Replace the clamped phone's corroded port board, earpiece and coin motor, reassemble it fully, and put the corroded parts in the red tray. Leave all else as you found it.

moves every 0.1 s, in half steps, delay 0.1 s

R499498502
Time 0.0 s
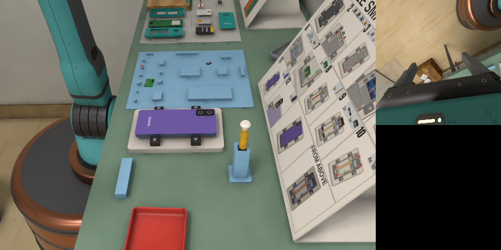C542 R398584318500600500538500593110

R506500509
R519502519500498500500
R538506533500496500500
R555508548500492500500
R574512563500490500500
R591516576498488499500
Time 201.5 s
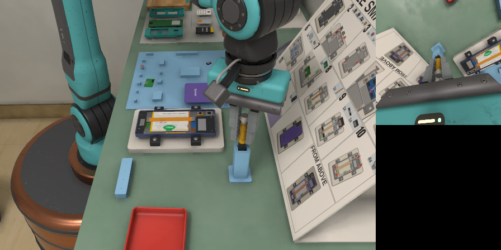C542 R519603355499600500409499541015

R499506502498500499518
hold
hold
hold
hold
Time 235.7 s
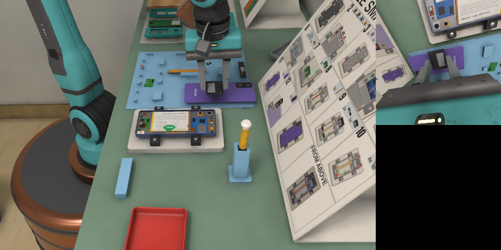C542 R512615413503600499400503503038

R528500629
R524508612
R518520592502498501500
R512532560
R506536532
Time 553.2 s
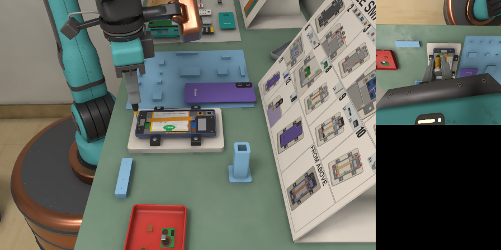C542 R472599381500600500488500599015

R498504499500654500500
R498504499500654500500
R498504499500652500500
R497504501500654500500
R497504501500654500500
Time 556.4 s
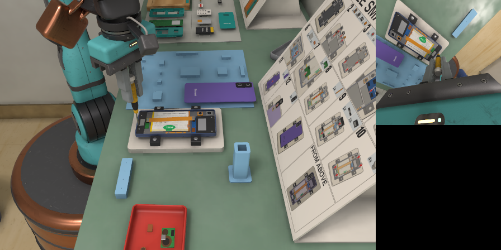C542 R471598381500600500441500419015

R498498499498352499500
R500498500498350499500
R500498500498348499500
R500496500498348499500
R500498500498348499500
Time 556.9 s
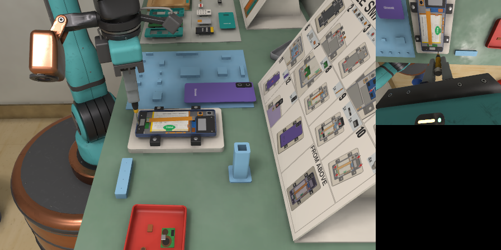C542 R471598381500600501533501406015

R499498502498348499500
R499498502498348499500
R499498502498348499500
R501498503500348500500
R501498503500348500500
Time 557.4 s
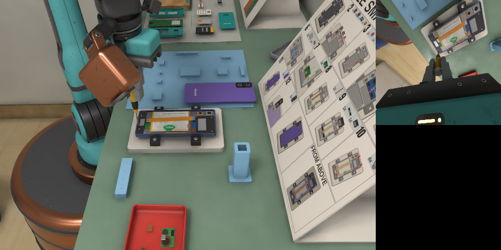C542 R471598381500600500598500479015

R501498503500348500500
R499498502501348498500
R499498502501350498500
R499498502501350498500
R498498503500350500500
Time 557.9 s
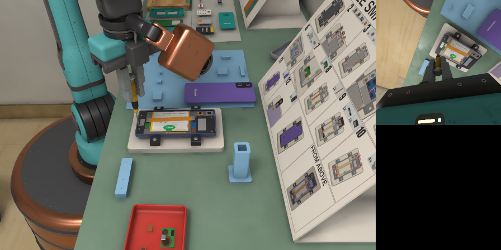C542 R472598381500600500570500572015

R498498503500348500500
R498498503500348500500
R499498502502348501500
R497498501502348501500
R497498501502348501500
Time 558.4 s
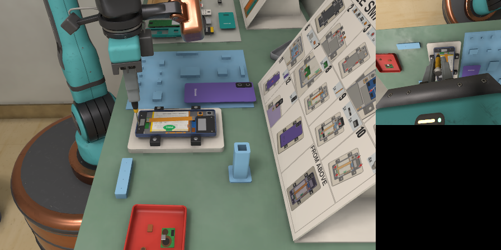C542 R472598381500600499477501597015

R496498502500348500500
R496498502500348500500
R496498502500348500500
R497498501500348500500
R497498501499370502500
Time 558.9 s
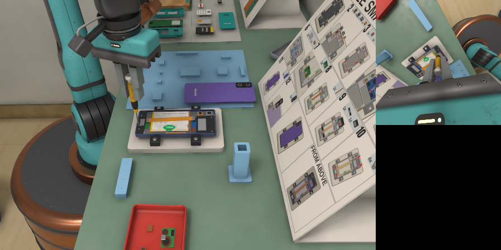C542 R471598381501600500405501531015

R497500501499412502500
R497504501499454502500
R499510502
R499512502500514500500
R499508502500562500500
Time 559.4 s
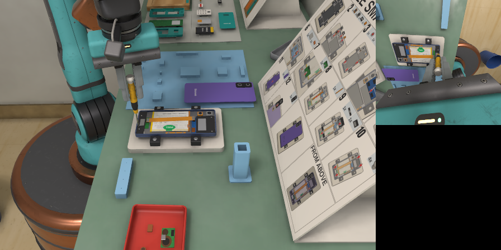C542 R471598381500600500404500474015

R499506502500606500500
R500506500500634500500
R500506500501646498500
R500506500501652498500
R500506500501654498500
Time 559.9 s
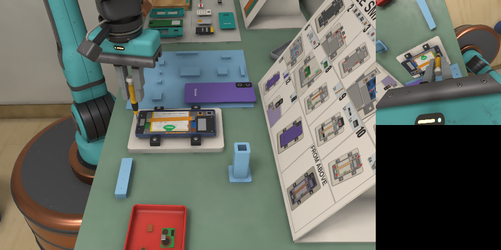C542 R471599381500600500406500533015

R500506500500654500500
R500506500500654500500
R500506500498654499500
R498506499498654499500
R497506501498654499500
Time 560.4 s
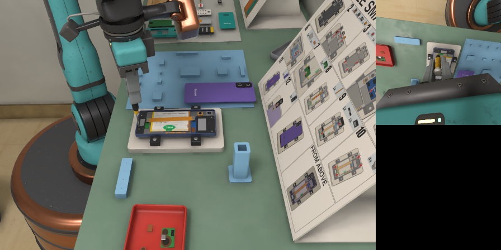C542 R472599381500600501478499598015

R497506501498654499500
R497506501500654500500
R497506501500654500500
R498506499500654500500
R498506499499654502500
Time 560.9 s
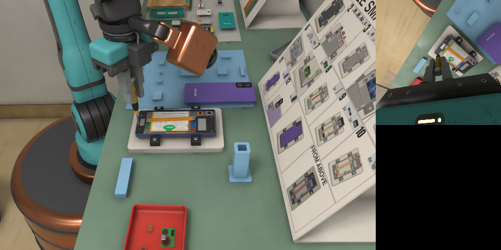C542 R472599381500600500571499570015

R497506501499654502500
R497506501499654502500
R497506501500654500500
R497506501500652500500
R497506501500652500500
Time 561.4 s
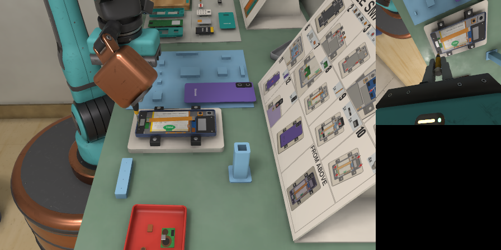C542 R471599381500600500597500476015

R497506501500652500500
R496506502502654501500
R496506502502654501500
R496506502502654501500
R497506501502654501500
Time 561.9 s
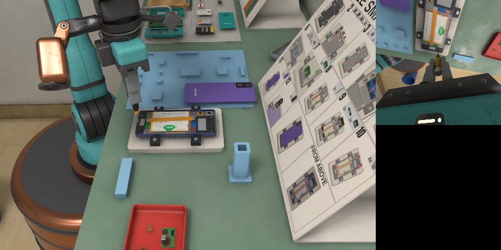C542 R471599381501600500531499405015

R499506502502654501500
R499506502502650501500
R499506502502616501500
R499506502502572501500
hold
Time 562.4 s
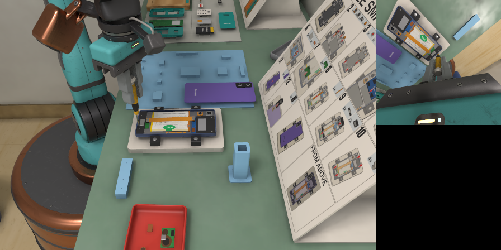C542 R471599381500600499438500421015

hold
hold
hold
R497498501
R497490501501492498500
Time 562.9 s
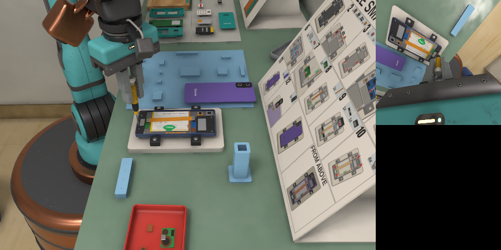C542 R471599381500600500428500431015

R497488501500454500500
R497490501500408500500
R497492501498372499500
R498496499498354499500
R498496499498348499500
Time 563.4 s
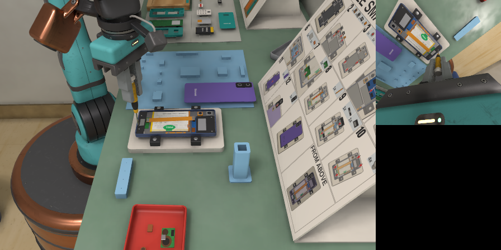C542 R471598381500600500457500410015

R500498500498346499500
R500498500500346500500
R500498500500346500500
R499498502498346499500
R499498502498344499500
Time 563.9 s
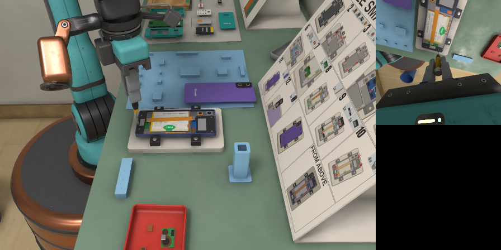C542 R471598381500600501554501416015

R501498503498344499500
R501498503498344499500
R501498503500346500500
R499498502501346498500
R499498502501346498500
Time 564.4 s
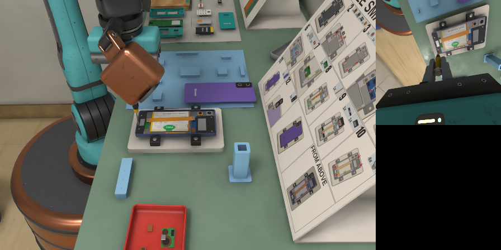C542 R472598381500600500600500504015

R499498502501344498500
R499498502500344500500
R498498503500344500500
R498498503500346500500
R498498503500346500500
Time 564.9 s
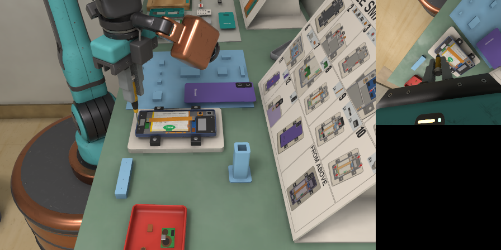C542 R472598381500600500548500588015

R498498503500346500500
R497498501502344501500
R497498501502344501500
R497498501502344501500
R497498501500346500500
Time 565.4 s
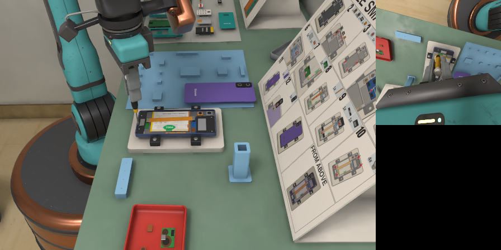C542 R471598381500600500449501586015

R496498502500346500500
R497498501500346500500
R497498501499352502500
R497500501499390502500
R497504501
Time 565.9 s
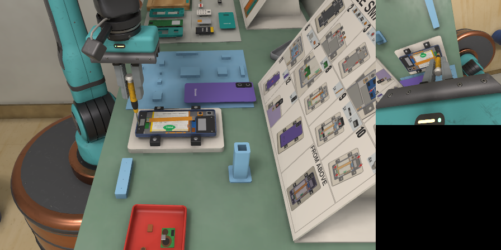C542 R471598381501600500400501501015

R499508502
R499512502500498500500
R499510502500542500500
R499506502500588500500
R499506502500626500500
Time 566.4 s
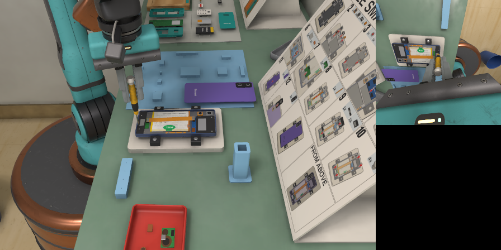C542 R471599381500600500403500477015

R499506502500644500500
R499506502501650498500
R500506500501652498500
R500506500501654498500
R500506500501654498500
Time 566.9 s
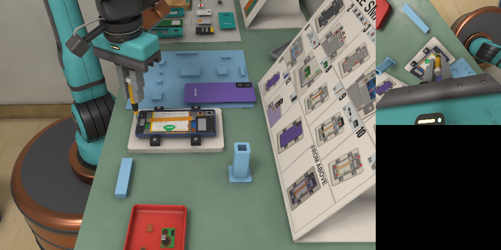C542 R471599381500600500421500561015

R500506500500654500500
R500506500500652500500
R498506499500652500500
R497506501498652499500
R497506501498654499500
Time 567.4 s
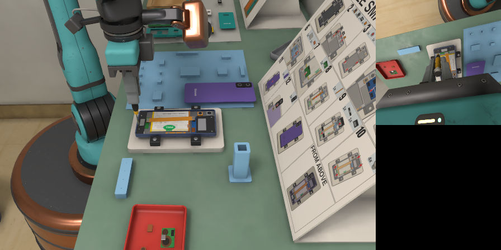C542 R472599381499600501510499599015

R497506501498654499500
R497506501500654500500
R498506499500654500500
R498506499500652500500
R497506501499652502500
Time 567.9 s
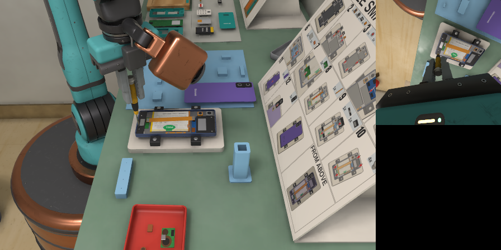C542 R471599381500600500590499544015

R497506501499652502500
R497506501499654502500
R497506501500654500500
R497506501500654500500
R497506501500652500500
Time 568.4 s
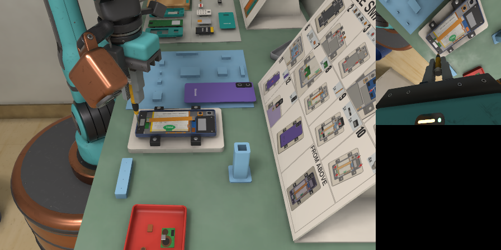C542 R471599381500600500585500447015

R497506501502652501500
R497506501502652501500
R499506502502654501500
R498506503502654501500
R498506503502652501500
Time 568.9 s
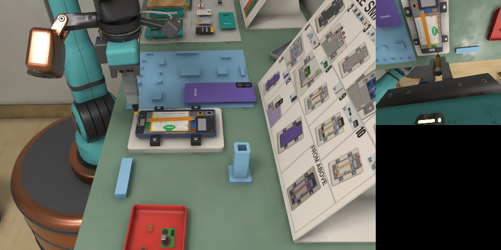C542 R471599381500600500500500400015

R498506503500632500500
R499506502501590498500
hold
hold
hold
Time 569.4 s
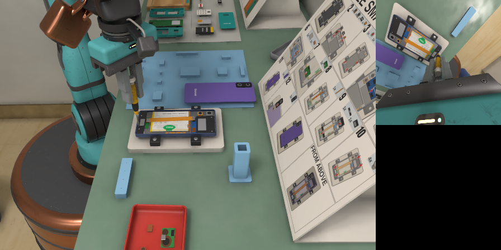C542 R471599381500600500430500429015

hold
hold
R497496501500500500500
R500488500500496500500
R503476499500480500500
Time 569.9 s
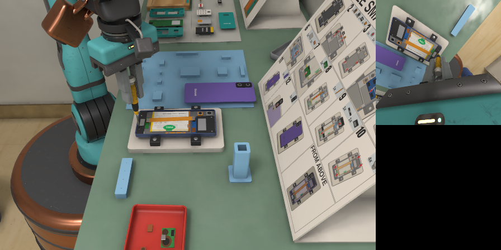C542 R471599381500600500428500431015

R508464495500456500500
R519464488500420500500
R531468481500388500500
R541476476500366500500
R546480475498356499500
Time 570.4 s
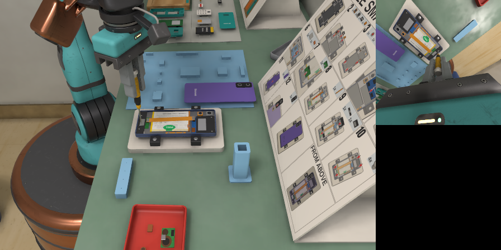C542 R474594380500600500455500411015

R549482474498354499500
R549484474498352499500
R549484474498352499500
R550484473498352499500
R549484474499352497500
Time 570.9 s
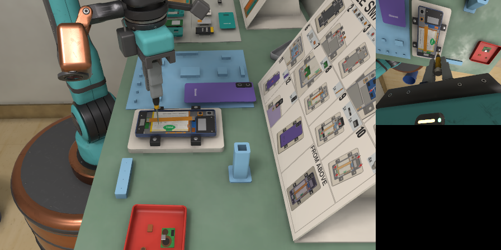C542 R483591374500600500548500412015

R551484475501350498500
R551484475501350498500
R551484475498350499500
R551484475499352497500
R548484476499352497500
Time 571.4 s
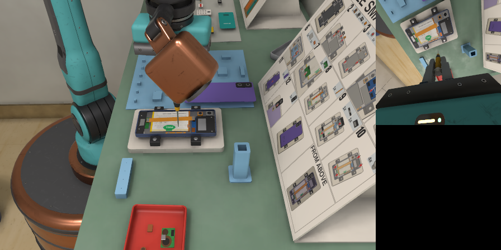C542 R493588369499600500600501493015

R548484476501352498500
R548484476500350500500
R550484477500350500500
R550486477500350500500
R548486476501352498500
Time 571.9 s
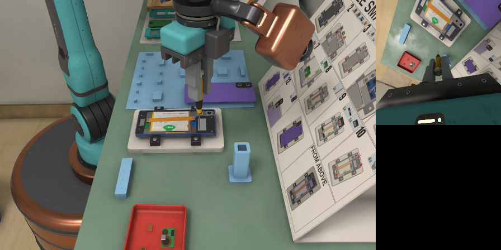C542 R503586364500600500560500580015

R548490476501352498500
R548490476501352498500
R548494476500352500500
R548498476500350500500
R545504477500356500500
